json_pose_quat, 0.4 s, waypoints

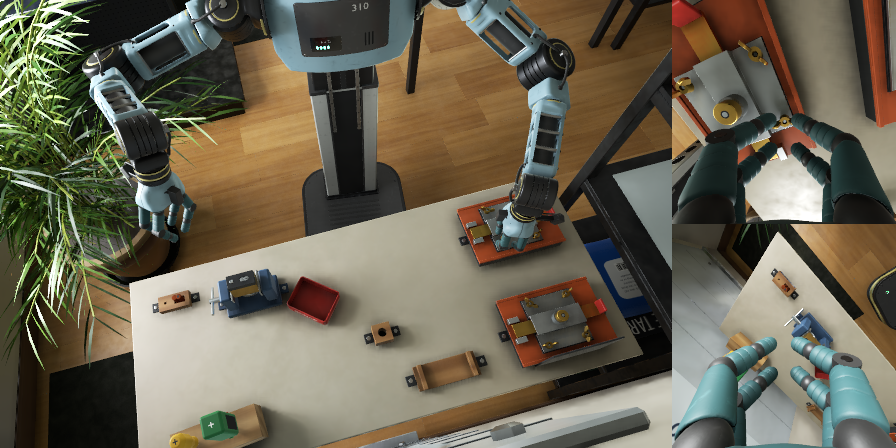R 492 -395 330, 31 -12 -94, -75 58 -32, 14, tips 19 -15 131, 19 15 131, -19 15 131, -19 -15 131. L 502 339 85, 0 0 -100, 97 -24 0, 15, tips 19 15 131, 19 -16 131, -19 -15 131, -19 16 131. Base. Camera 925 -53 1138, -44 -2 -90, 11 99 -7
{"right": {"position": [0.492, -0.395, 0.330], "rotation": [0.111, -0.443, 0.881, -0.125], "gripper": 0.014, "thumb": [0.019, -0.015, 0.131], "index": [0.019, 0.015, 0.131], "middle": [-0.019, 0.015, 0.131], "ring": [-0.019, -0.015, 0.131]}, "left": {"position": [0.502, 0.339, 0.085], "rotation": [0.000, 0.787, 0.616, 0.000], "gripper": 0.015, "thumb": [0.019, 0.015, 0.131], "index": [0.019, -0.016, 0.131], "middle": [-0.019, -0.015, 0.131], "ring": [-0.019, 0.016, 0.131]}, "base": [0.000, 0.000, 0.000]}

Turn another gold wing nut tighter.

{"right": {"position": [0.491, -0.394, 0.329], "rotation": [0.111, -0.443, 0.881, -0.126], "index": [0.019, 0.016, 0.131], "middle": [-0.019, 0.016, 0.131]}, "left": {"position": [0.502, 0.337, 0.078], "rotation": [0.001, 0.785, 0.620, 0.001], "index": [0.019, -0.015, 0.131], "ring": [-0.019, 0.015, 0.131]}}
